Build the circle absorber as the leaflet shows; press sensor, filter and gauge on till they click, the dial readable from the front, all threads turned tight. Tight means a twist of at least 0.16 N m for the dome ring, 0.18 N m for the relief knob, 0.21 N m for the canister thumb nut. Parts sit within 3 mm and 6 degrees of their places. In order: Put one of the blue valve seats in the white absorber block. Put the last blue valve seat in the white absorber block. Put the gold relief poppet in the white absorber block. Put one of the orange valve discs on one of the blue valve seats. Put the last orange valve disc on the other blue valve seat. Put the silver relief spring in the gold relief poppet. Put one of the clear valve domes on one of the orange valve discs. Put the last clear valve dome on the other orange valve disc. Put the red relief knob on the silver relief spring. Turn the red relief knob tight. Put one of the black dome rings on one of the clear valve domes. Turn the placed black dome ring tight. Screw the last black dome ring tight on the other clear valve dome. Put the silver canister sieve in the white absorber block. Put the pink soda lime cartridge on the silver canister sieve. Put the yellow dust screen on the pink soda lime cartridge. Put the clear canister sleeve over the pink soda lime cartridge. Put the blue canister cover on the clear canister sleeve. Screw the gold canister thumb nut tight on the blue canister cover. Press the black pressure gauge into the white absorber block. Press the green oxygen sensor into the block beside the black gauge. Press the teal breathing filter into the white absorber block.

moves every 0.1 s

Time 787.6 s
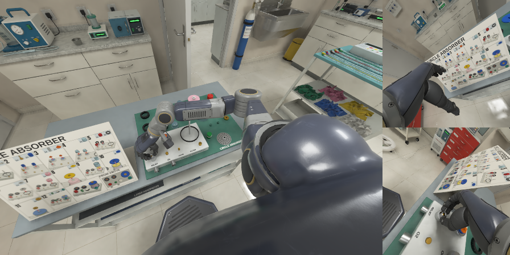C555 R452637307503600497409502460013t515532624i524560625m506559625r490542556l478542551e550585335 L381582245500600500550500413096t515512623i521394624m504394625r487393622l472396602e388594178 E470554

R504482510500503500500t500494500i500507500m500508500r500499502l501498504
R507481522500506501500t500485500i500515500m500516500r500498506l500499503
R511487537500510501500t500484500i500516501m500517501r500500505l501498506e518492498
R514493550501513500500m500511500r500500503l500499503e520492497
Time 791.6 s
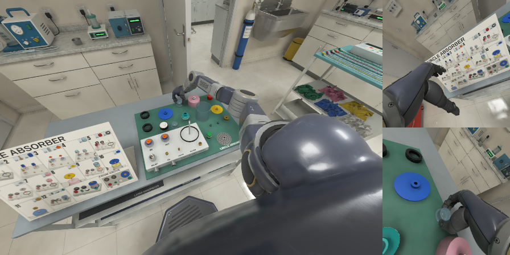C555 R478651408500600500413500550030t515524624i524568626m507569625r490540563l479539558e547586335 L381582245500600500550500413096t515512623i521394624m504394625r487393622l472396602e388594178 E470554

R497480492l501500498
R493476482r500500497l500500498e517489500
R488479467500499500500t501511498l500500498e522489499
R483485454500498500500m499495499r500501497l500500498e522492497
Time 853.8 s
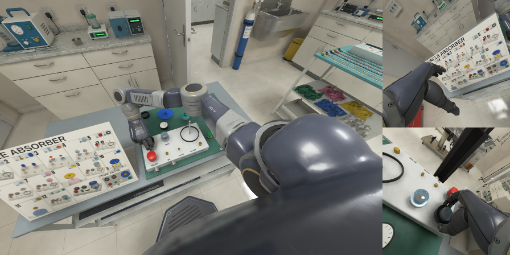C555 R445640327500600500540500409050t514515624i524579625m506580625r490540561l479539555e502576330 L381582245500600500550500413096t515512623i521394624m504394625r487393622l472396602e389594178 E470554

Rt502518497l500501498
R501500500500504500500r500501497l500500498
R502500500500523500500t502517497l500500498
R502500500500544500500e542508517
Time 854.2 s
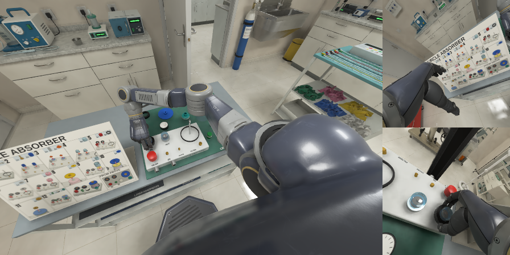C555 R445640328500600500518500402050t515515624i524579625m506580625r490541558l479540552e506577332 L381582245501600500550500413096t515512623i521394624m504394625r487393622l472396602e389594178 E470554

R502501500500553501500t502516498r500501498l500501499
R502500500500555501500i499492499m500491498l500501499
R502500500500556500500t502515498r499501499e559512507
R501500500500555500500i499493499r499502499l500501499e554504504
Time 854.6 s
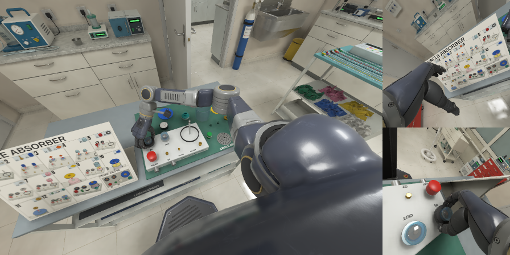C555 R445640327500600500440501420050t514515624i524579625m506580625r490542556l478541551e530582337 L381582245500600500550500413096t515512623i521394624m504394625r487393622l472396602e389594178 E470554

R502500500500550501500
R502500501500546501500e534493501
R502500501500543500500
R502500500500539500500t502517498i499491499m499490498e516490501
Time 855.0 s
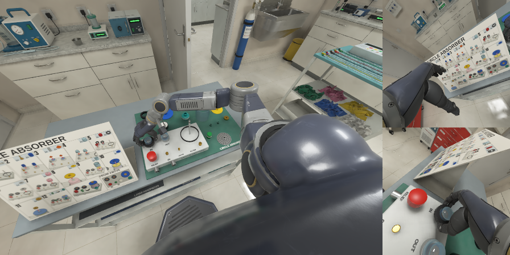C555 R445640327500600500403500476050t515515624i524580625m506580625r490543555l478542551e545579338 L381582245500600500550500413096t515512623i521394624m504394625r487393622l472396602e389594178 E470554

R502500499500536500500i499490499m499489498e511509496
R502500499500536500500m500489498e507532489
R501500499501539500500e500550481
R502500500501542500500t501515498i499491499m500490498e490550479
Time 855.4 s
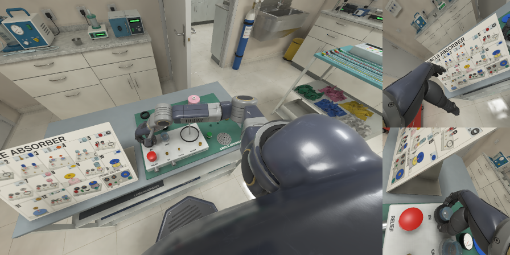C555 R444641327500600500405500532050t515515624i524580625m506580625r490543555l478542551e548591333 L381582245500600500550500413096t515512623i521394624m504394625r487393622l472396602e389594178 E470554

R502500500501547500500t501514498i499492499
R501500500500552500500t501512498i499493499m500491498
R502499500501539500500t500506500i499497500m500496500
R502498500501516500500t500501500i500501500m500501500
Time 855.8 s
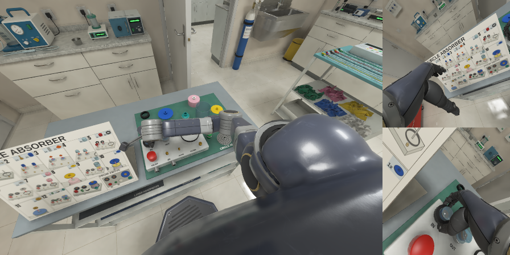C555 R445640327499600500440500580051t515514625i524580625m506580626r490543555l478542551e537603327 L381582245500600500550500413096t515512623i521394624m504394625r487393622l472396602e389594178 E470554

R502499500501487500500t500499500i500502500m500502500e510492505
R502499500500462500500t500498500i500503500m500503500
R502499500500452499500t500497500i500503500m500503500
R501499500500453500500i500502500e522475511
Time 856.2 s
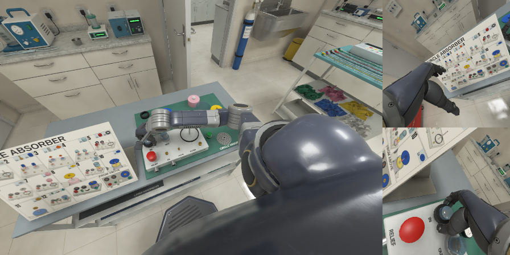C555 R445640327501600500408501538057t515512625i524584625m506584626r490543555l478542551e545598330 L381582245500600500550500413096t515512623i521394624m504394625r487393622l472396602e388594178 E470554

R501500500500456501500t500498500m500501500r500499502l500499501
R501500500500458501500i500499500
R500499500500459501500r500498506l501498505e494482509
R500498500500458500500i499499500m501499500r500499503l501500504
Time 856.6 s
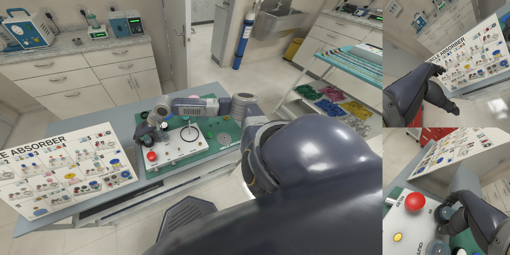C555 R445641328501600500403501476058t515510625i524583625m506584626r490541560l478540554e547589334 L381583245500600500550500413096t515512623i521394624m504394625r487393622l472396602e389594178 E470554

R501498500500456501500l501499503
R501499499499453501500r500500502l500500502
R500500498500449500500e457493503
R500499499500446500500r500500502l500500502
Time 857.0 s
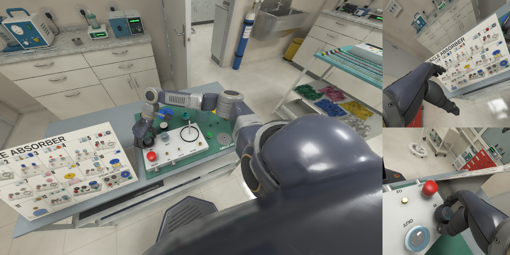C555 R445640327500600500444500417058t515510625i523583625m507583626r490541562l478540557e534587336 L381582245500600500550500413096t515512623i521394624m504394625r487393622l472396602e389594178 E470554

R501499499500445501500r500500502e443483498
R501500499500445500500r500500502l501500501e442479492
R501499500501445500500r500500502l501500501
R501499500501449500500t500504500i500496500m500495500r500499502l501499502e448484482
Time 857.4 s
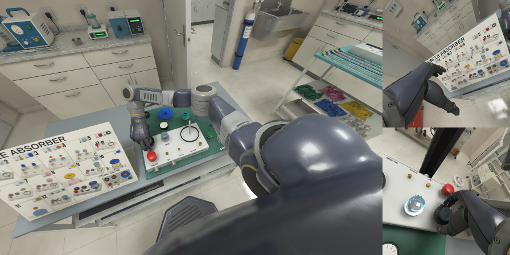C555 R445640327499600500523500403058t515510625i523583625m507583626r490541565l479540558e509579333 L381582245500600500550500413096t515512623i521394624m504394625r487393622l472396602e389594178 E470554

R502500500500468500500i500495500r500499502
R502501500500492500500t500504500
R503502500501521500500i500499500m500499499
R502501500501544500500t500510499i500497500m500496499r500500498l500501498e542511516
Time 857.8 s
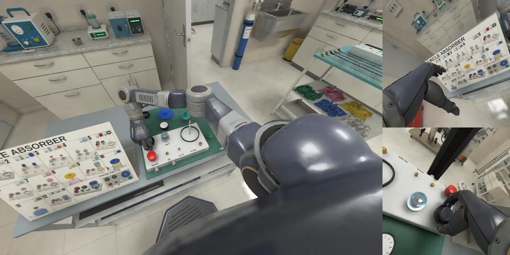C555 R445641327500600501518501402052t515513625i524580625m507580625r490540566l479539560e506579331 L381583245500600500550500413096t515512623i521394624m504394625r487393622l472396602e389594178 E470554

R502500501500554500500t501516498i499493499m500492498r500500497l501500497
R502500500500556500500t501516498r500500497l501500497e558515512
R501500500500556501500t502517498i499490499m499488498r500500497l501500497
R501499500500555501500r500500497e555510502
